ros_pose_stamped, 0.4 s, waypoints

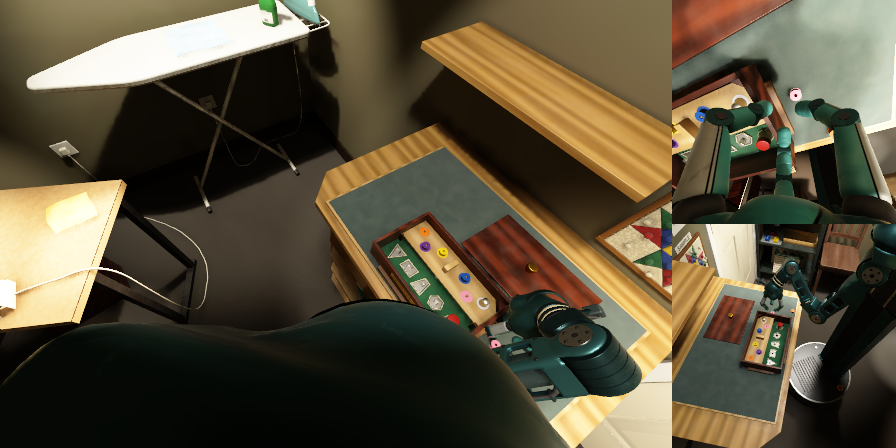R 344 -245 94, 5 -2 -100, -100 -5 -5, 32, tips 0 -25 153, 21 12 152, -21 12 152. Base. Camera 91 29 703, 47 22 -86, 43 -90 0
pose: {position: {x: 0.3436, y: -0.2448, z: 0.0943}, orientation: {x: -0.725, y: 0.688, z: -0.027, w: 0.009}}
gripper: {position: 0.0323}
thumb: {thumb_x: 0.0000, thumb_y: -0.0246, thumb_z: 0.1527}
index: {index_x: 0.0208, index_y: 0.0120, index_z: 0.1524}
middle: {middle_x: -0.0214, middle_y: 0.0123, middle_z: 0.1523}
base: {forward: 0.0000, left: 0.0000, turn_left: 0.000}

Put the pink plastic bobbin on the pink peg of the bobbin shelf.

pose: {position: {x: 0.3300, y: -0.2574, z: 0.0446}, orientation: {x: -0.712, y: 0.702, z: -0.005, w: 0.000}}
gripper: {position: 0.0327}
thumb: {thumb_x: 0.0000, thumb_y: -0.0247, thumb_z: 0.1527}
index: {index_x: 0.0207, index_y: 0.0121, index_z: 0.1524}
middle: {middle_x: -0.0217, middle_y: 0.0127, middle_z: 0.1523}
base: {forward: 0.0000, left: 0.0000, turn_left: -0.001}
